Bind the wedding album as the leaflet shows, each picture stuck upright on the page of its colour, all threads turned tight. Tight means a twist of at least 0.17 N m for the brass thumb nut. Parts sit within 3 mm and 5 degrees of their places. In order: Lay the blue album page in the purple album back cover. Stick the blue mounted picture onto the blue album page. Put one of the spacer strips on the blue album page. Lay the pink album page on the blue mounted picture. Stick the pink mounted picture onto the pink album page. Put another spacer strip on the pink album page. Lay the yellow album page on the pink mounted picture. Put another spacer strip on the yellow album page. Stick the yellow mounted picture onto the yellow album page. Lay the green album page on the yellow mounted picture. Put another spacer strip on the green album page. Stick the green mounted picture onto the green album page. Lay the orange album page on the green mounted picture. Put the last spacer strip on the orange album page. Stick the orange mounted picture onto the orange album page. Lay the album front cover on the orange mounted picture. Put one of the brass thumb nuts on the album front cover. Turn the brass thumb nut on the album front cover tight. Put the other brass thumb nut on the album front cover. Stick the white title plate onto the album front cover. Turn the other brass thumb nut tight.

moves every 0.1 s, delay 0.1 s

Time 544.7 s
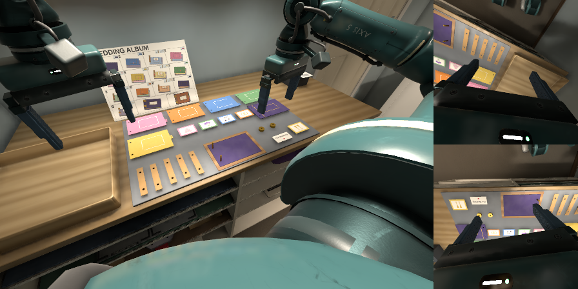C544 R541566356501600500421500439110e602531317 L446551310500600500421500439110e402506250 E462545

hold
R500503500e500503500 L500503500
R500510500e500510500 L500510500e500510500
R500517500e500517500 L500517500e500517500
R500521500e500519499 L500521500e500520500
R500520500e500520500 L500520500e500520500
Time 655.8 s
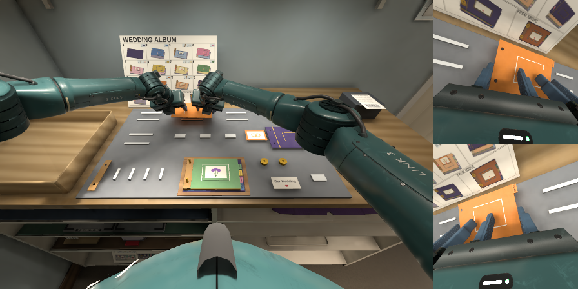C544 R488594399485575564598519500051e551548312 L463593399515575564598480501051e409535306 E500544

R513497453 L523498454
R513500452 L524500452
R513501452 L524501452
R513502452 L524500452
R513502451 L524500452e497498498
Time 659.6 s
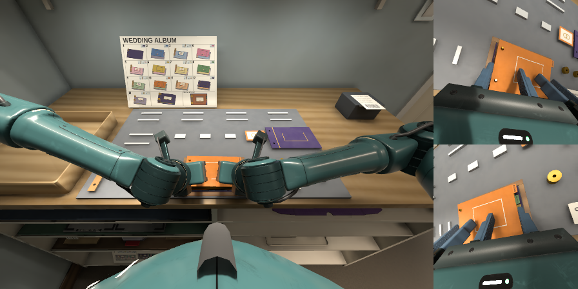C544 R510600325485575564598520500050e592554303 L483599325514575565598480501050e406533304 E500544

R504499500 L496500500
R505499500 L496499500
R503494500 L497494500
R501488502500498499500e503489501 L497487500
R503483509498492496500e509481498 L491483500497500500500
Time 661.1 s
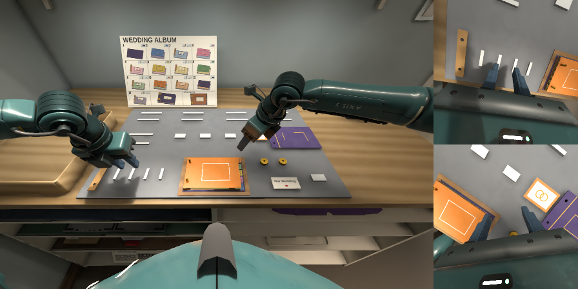C544 R524594351477594525563495577066e602538298 L436593326507597525600492502031e373528270 E500544

R515502527493472487500 L452503500486502504500
R515503527494473488500 L458502501488501504500
R516502526494474489500 L465501501490501504500e500497499
R515502522495478490500 L477501500493501503500
R511501518497482492500 L487500500496501501500
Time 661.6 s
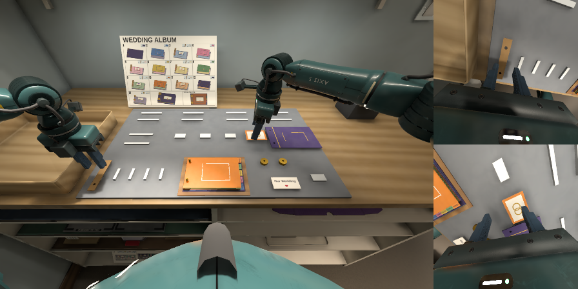C544 R533595365492600504516497599066e588537306 L414594327501600502600499500031e370530264 E500544

R508501513498488494500 L494500500
R505501508499493496500 L498500501500500501500
R503501503500496498500
R501500501500499499500
hold
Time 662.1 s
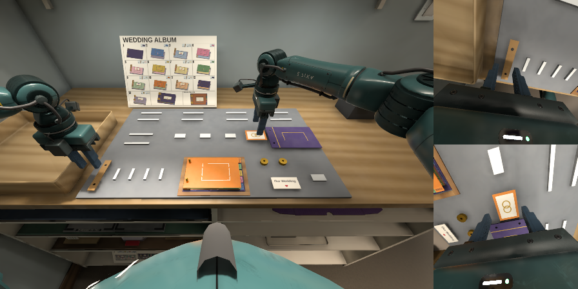C544 R536596370500600500499500600066e579537309 L411594327500600500600500500031e371529264 E500544

hold
hold
R500506501 L502506500
R500513501 L504513500
R500518501 L504518500
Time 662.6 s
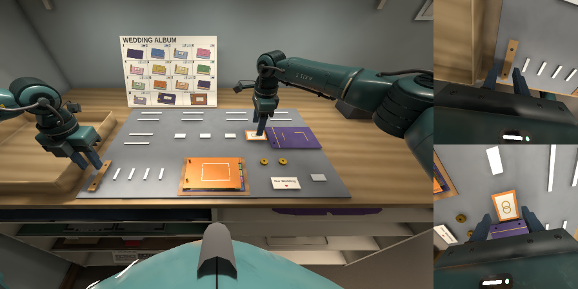C544 R536597371500600500499500600066e579537309 L412596327500600500600500500031e371530265 E500544

R500518501 L504518500
R500515501 L502515500
R500511501 L501511500
R500506500 L500506500
R500502500
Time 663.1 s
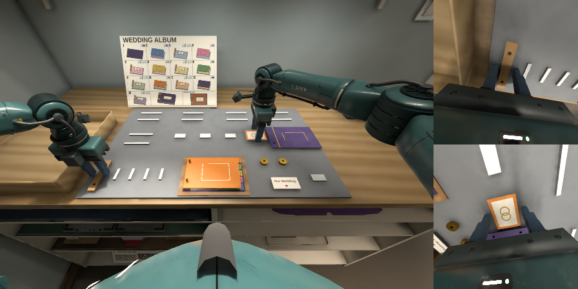C544 R536605371500600500499500600066e578541310 L413604327500600500600500500031e371531267 E500544

L500500500
R500500500500500500482 L500500500500500500482
hold
hold
hold
hold
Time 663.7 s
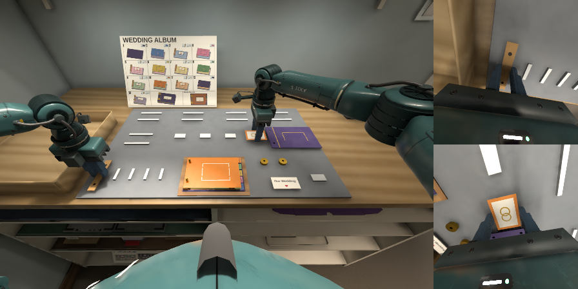C544 R536606371500600500499500600054e578542310 L413604327500600500600500500019e371532267 E500544

hold
R500493500 L500493500
R499485499 L501486500
R494478493 L508478500
R488475484 L518474501
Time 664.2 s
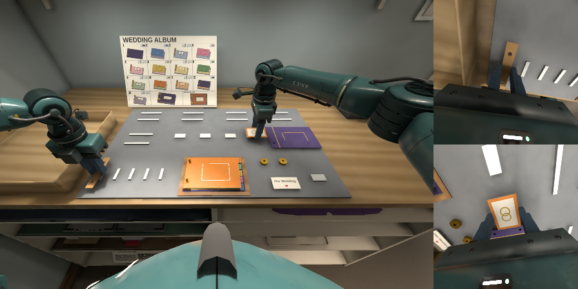C544 R536601371500600500499500600054e578540309 L414600327500600500600500500019e371531267 E500544

R479482473 L533482502e511486518
R472494464 L546494501e517485527
R469500461e502493499 L551499502
R469501461 L552500502
R472501466 L552501501
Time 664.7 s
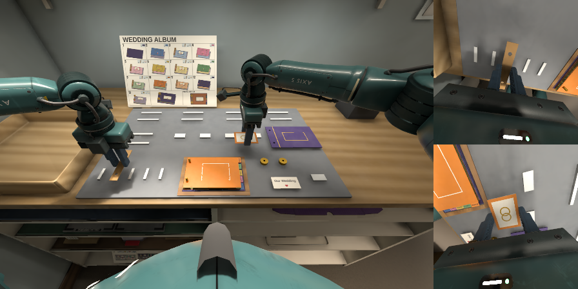C544 R522595353500600501499499600054e582534308 L436594328499600500600501500019e379524278 E500544

R478501472 L552501502501499499500
R485501481 L551501502
R491501489 L549500502e535493528
R496500495 L543500501e533493523
R499500498 L535500501
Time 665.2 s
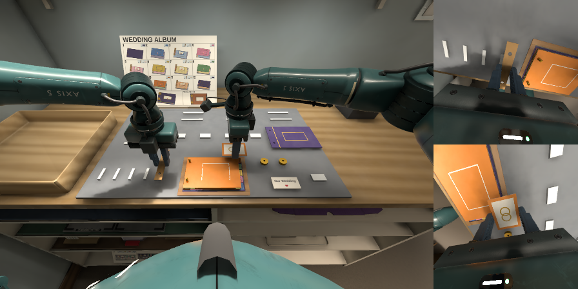C544 R513595342500600500499500600054e580533309 L464594328500600500600500501019e396521295 E500544

L524501501
L514500501
L506500500
hold
L500500500
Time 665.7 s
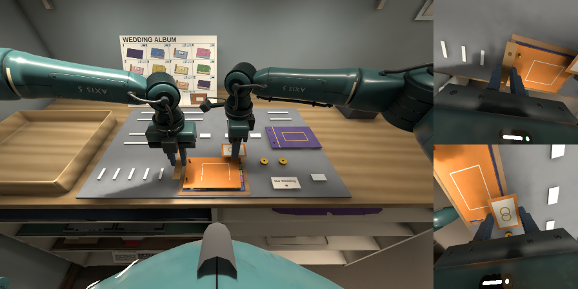C544 R513595342500600500499500600054e580533309 L473594328500600500600500501019e406520301 E500544

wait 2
L507503499
L514505497
L514507497
L511507497
L506507498500501500500
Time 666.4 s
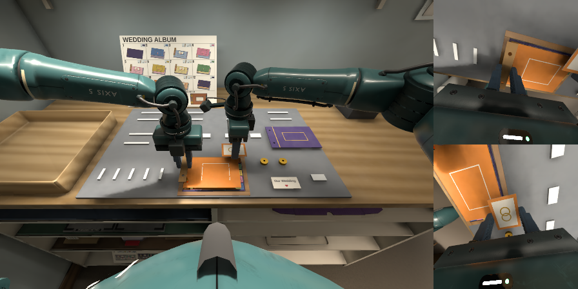C544 R513595342500600500499500600054e580533309 L478596327500600500600500501019e409520303 E500544

L502506500
L501505500
L500505500
hold
hold
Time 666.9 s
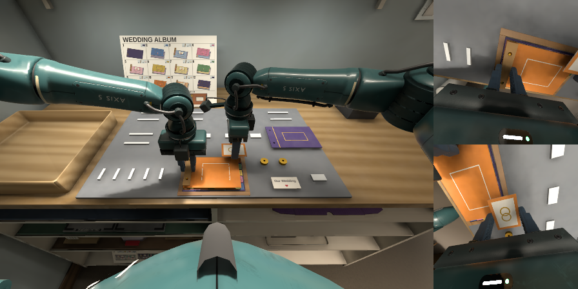C544 R513595342500600500499500600054e580533309 L479599327500600500600500500019e411522305 E500544

hold
L500503500
L500506500500500500510
hold
hold
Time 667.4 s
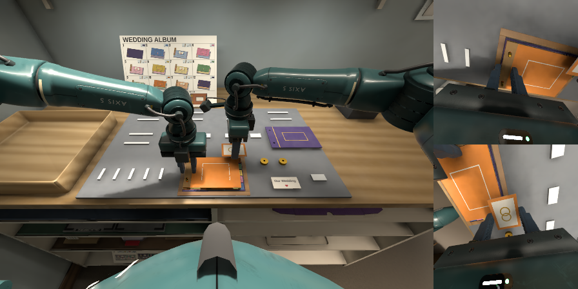C544 R513595342500600500499500600054e580533309 L479601327500600500600500500027e411523305 E500544

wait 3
L500499500
L500493500
L498487501
L488483506502500499500
R499500499 L476483513503499498500
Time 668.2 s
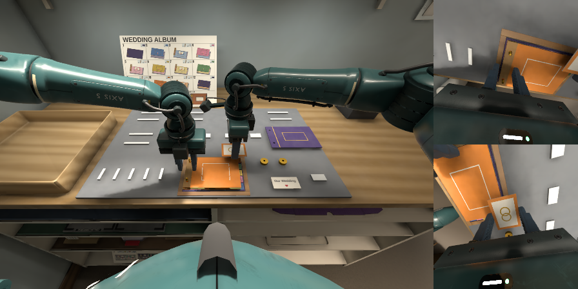C544 R513595342500600500499500600054e580533309 L478597327500600500600500500029e411522304 E500544

R495500496 L464489519504499498500
R490500491 L459496525506500498521
R482500483 L463499533508500497500e475504484
R476500476 L474499541509499496500e486504491
R475500475 L495499545510499495500e502504503
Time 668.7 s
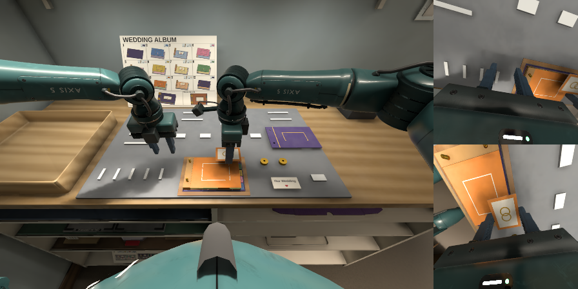C544 R507596336500600500499500600054e578533309 L460593342506599512600494501043e396522296 E500544

R478500478 L515499546511499495500
R485500484 L530499544511499496500
R491500490 L537499541510499496500
R496500496 L540498539510499496500
R498500499 L539498537509499496500
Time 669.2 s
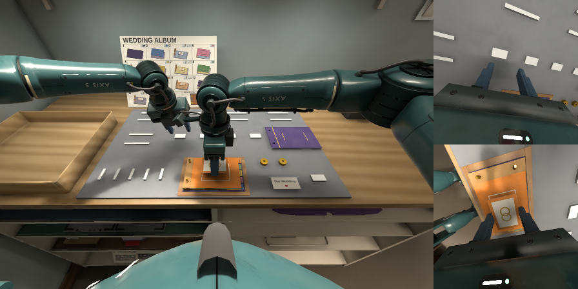C544 R498596327500600500499500600054e571533311 L471593366514594530599485501050e405525302 E500544

L534498532508499496500
L528499525507499496500
L520499517505500498500
L513499510503500499500
L506500505502500499500
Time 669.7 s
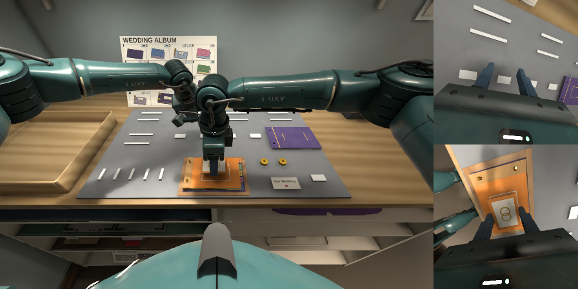C544 R498596327500600500499500600054e571533311 L486592380518589541598480500050e419529309 E500544

hold
hold
hold
R502508500500501500500
R504515501
R504516501
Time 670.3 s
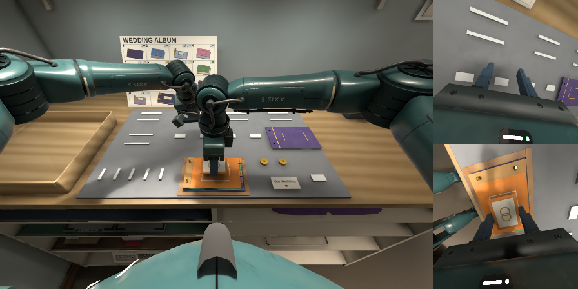C544 R498597327500600500500500600054e571533311 L487592381519589542598479500050e421529309 E500544

R502513500
R500508500
R500503500500500500510
R500500500500500500508
R500500500
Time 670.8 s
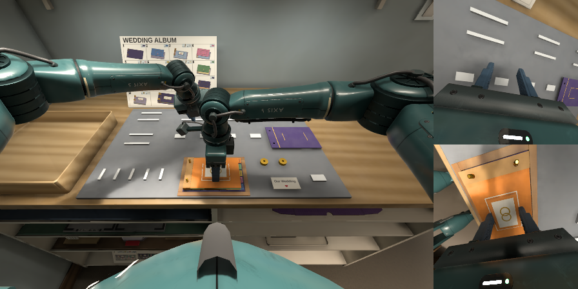C544 R499603327500600500500500600055e572536311 L487592381519589542598479500050e421529309 E500544

hold
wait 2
R500497500
R500494500500500500469
R500495500
R500498500
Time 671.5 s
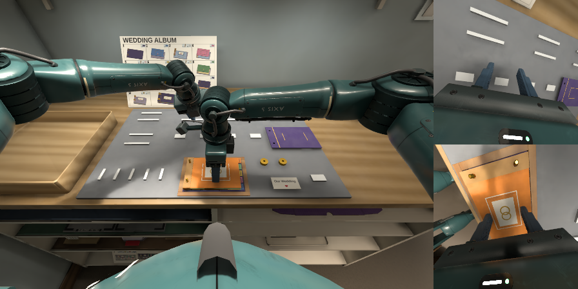C544 R499602327500600500500500600058e572536311 L487592381519589542598479500050e421529309 E500544

hold
hold
R500501500
R500503500
R500505500
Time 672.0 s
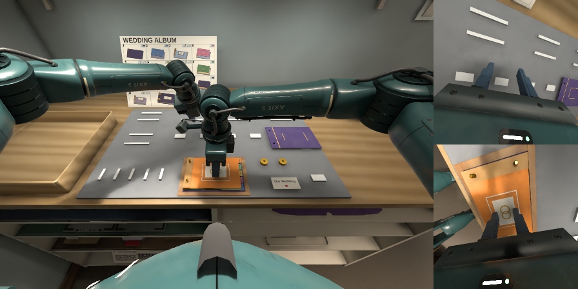C544 R499601327500600500500500600031e572536311 L487592381519589542598479500050e421529309 E500544

R500506500
R500505500
R500505500
hold
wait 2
R501499500
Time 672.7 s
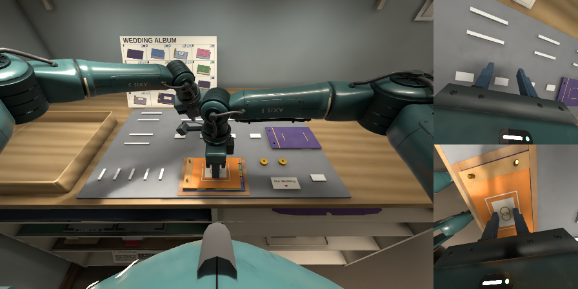C544 R499603327500600500500500600031e572537311 L487592381519589542598479500050e421529310 E500544

R502492501500501500500
R510483505501506502500
R519478510502513504500
R530485517502520506500
R539494522502525508519 L501500500
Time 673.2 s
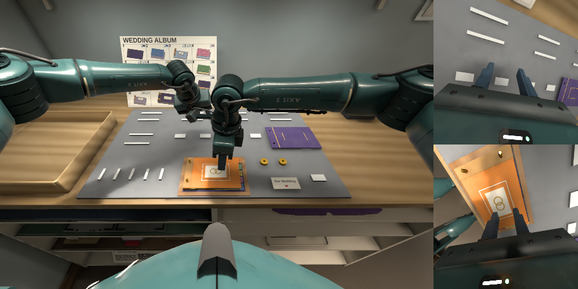C544 R505596330496600503514498599031e577534310 L487592381519589542598479500050e421529309 E500544

R542499523503527509500 L506500499
R543499523503528509500 L513500496
R543499523503528509500 L523500493
R543499524503528509500 L532499491e524495505
R543499524503528508500 L540499489
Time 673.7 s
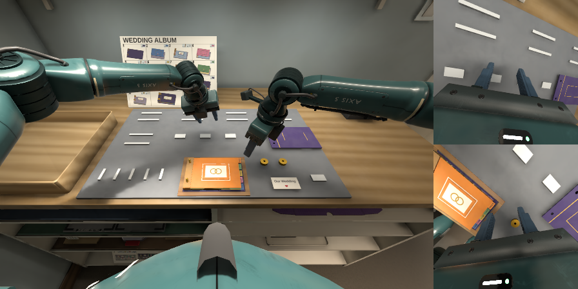C544 R529595343482597514563500578050e601536299 L495592378519589542598479500050e424529310 E500544

R544499524503528508500e525502478 L545500487
R544498524504528509500e524502477 L546500486
R544498524504528509500e521504478 L546500487
R544499524503527508500e516504482 L546500487
R542499523503526508500e513504484 L544500487
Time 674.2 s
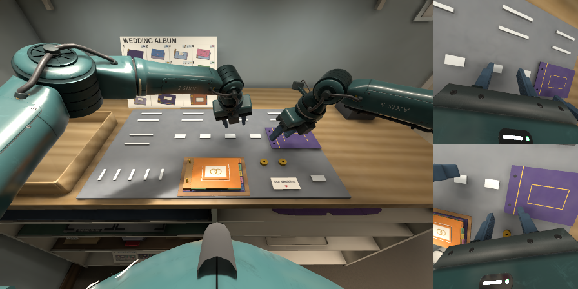C544 R553594357478593531593510534050e615538286 L520592371519589542598480500050e443528312 E500544

R536499519503523507500e510502487 L537499489
R530499515502518505500 L530500491
R520498511502512504500 L520500495
R512500506501507502500 L512500497
R505500503 L505500498
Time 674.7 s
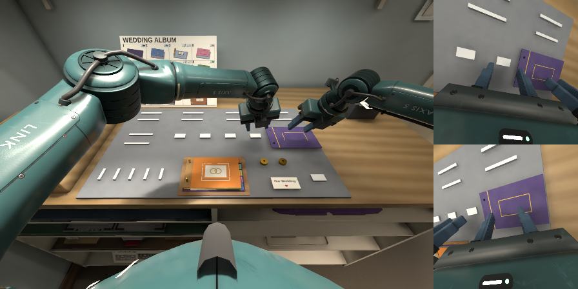C544 R569593365481589542598521501050e620539279 L536592366519589542598480500050e459529310 E500544

R501500501500501500500 L501500499
hold
hold
B500499500
B500495500
B500487501
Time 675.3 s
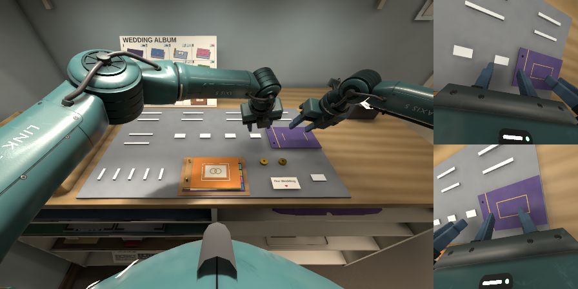C544 R570593366481589542598521499050e620539279 L537592366519589542598479500050e460529310 E500544

B500479501
B500474501
B500472501
B500474501
B500479501
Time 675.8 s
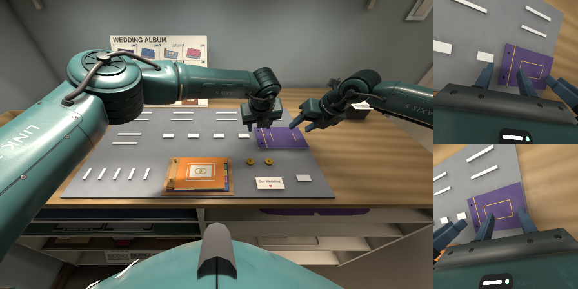C544 R570593366481589542598521500050e619539279 L537592366519589542598479500050e459529310 E500544

B500486501
hold
hold
hold
hold
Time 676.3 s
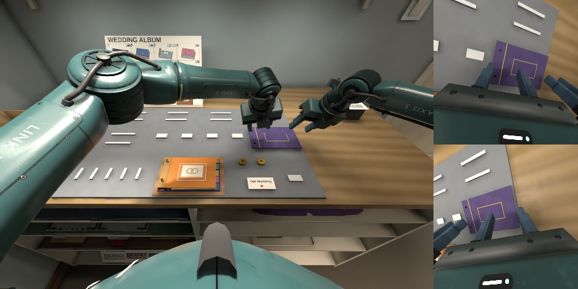C544 R570593366481589542598521500050e621539279 L537592366519589542598479500050e461529310 E500544

hold
hold
hold
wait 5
R499508500 L500508500
R497516501 L499516500
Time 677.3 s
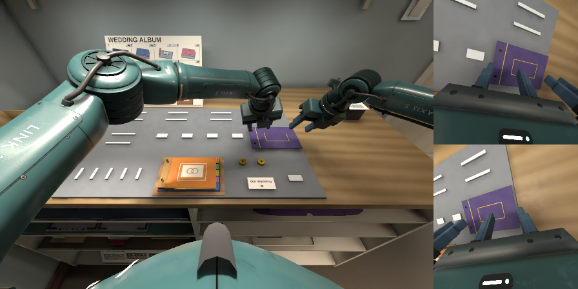C544 R570593366481589542598521500050e620539279 L537592366519589542598479500050e460529310 E500544

R497521501500499500500 L499520500
R497521500 L500520499
R498516500 L501517499
R498511500 L501511500
R497506500 L503506500
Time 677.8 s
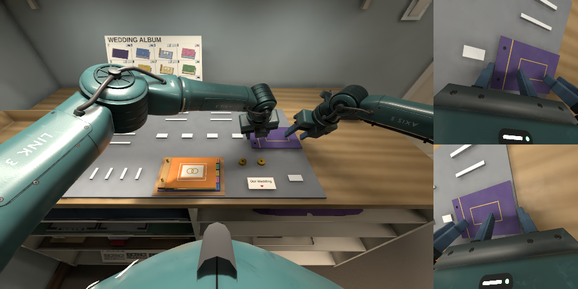C544 R568603366481589542598521500050e619543280 L537602366519589542598479500050e461535311 E500544

R495502500 L504502500
R495500500 L504500500
R495499500 L505498499
R495493499 L505493499
R494486499 L504485499
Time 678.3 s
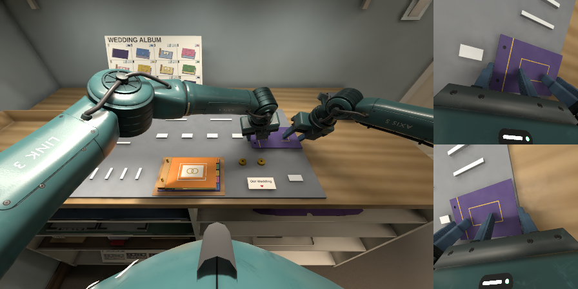C544 R567604366482589542598520500051e619543281 L538603366518589542598480500051e463536310 E500544

R490476497 L500476496
R483471494 L493471492
R470478487 L480479486
R458490480e494492507 L468490479500501498500
R452497477 L462497476
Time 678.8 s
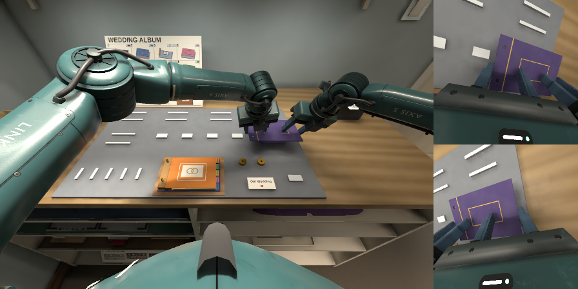C544 R562594363482589542598520500051e618540282 L532593363517589542598481500051e455528311 E500544

R450499476 L461500475
R450501476 L461501475
R450501476 L461500475e457488492
R450501475 L461501474e457488489
R450501475 L461501474
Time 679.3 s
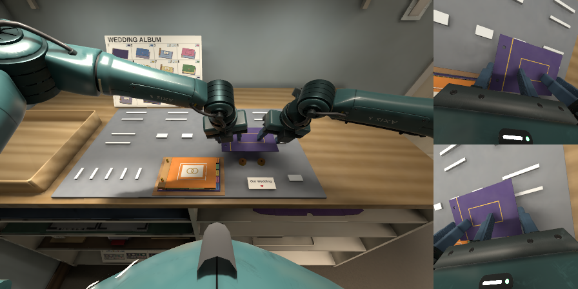C544 R538594350483589542598519500051e612538289 L508592350517589543598481500051e429520309 E500544

R449501475 L461501475
R449500475 L461501475
R451500476e468500522 L463500476
R454500477e467500520 L465500477
R460500481e469501517 L471500480
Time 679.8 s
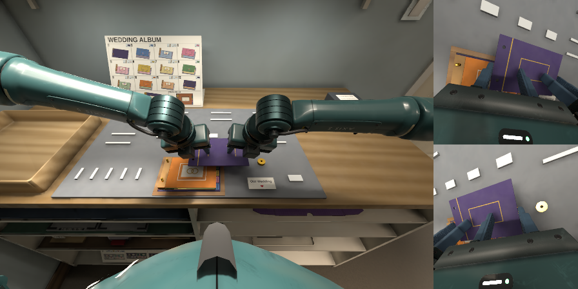C544 R514595337483589542598519500051e597539301 L484594337517589543598481500051e406518300 E500544

R467500484e473501512 L479500484
R476500489 L488500489
R483499493 L495499493
R489498497 L501498496
L504499498
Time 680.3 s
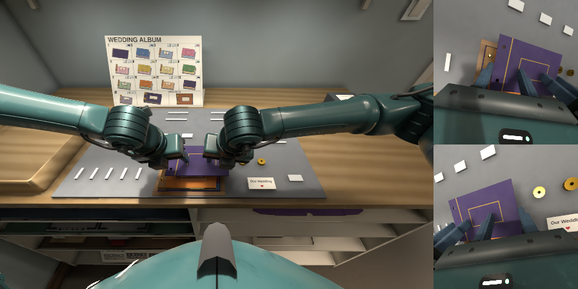C544 R501595330483589542598518500052e585539307 L471594330517589543598481500051e393519292 E500544

hold
hold
L506499499500501497500
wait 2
R490499495 L502500495
R485501491 L498501491
R482501488 L495502489e490501491
